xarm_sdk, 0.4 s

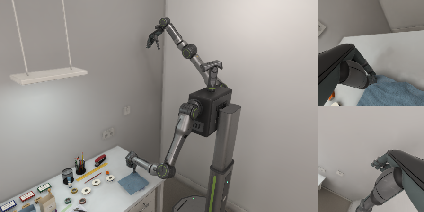R 708 -64 1771, 0 0 -100, 100 0 0, 114, tips 18 -13 147, 25 124 148, 5 125 149, -15 125 145, -33 123 122. L 481 409 787, 0 0 -100, -75 67 0, 0, tips 18 -46 149, 20 -62 150, 7 -52 85, -11 -48 76, -25 -47 68. Camera -611 1406 1950, 60 -72 -36, -76 -65 3
right.set_servo_cartesian([708.3, -63.7, 1770.6, 179.7, 0.1, 90.0])
right.set_gripper_position(850)
right.move_thumb(17.7, -12.7, 147.0)
right.move_index(25.1, 124.1, 148.4)
right.move_middle(4.7, 124.7, 149.1)
right.move_ring(-14.9, 125.1, 144.7)
right.move_little(-33.4, 123.0, 122.4)
left.set_servo_cartesian([481.1, 408.8, 787.1, 179.9, -0.3, -131.8])
left.set_gripper_position(0)
left.move_thumb(17.8, -46.3, 148.9)
left.move_index(19.8, -61.6, 149.6)
left.move_middle(7.4, -51.7, 85.3)
left.move_ring(-11.4, -48.0, 75.6)
left.move_little(-25.0, -46.5, 68.4)

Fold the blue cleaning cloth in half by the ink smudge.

right.set_servo_cartesian([708.1, -63.5, 1770.7, 179.7, 0.1, 90.0])
left.set_servo_cartesian([455.7, 441.2, 820.1, 180.0, 0.2, -113.1])
left.move_thumb(23.8, -93.6, 123.1)
left.move_index(29.7, -16.0, 121.1)
left.move_middle(7.5, -51.8, 79.2)
left.move_ring(-11.4, -48.0, 71.1)
left.move_little(-24.2, -47.5, 63.9)
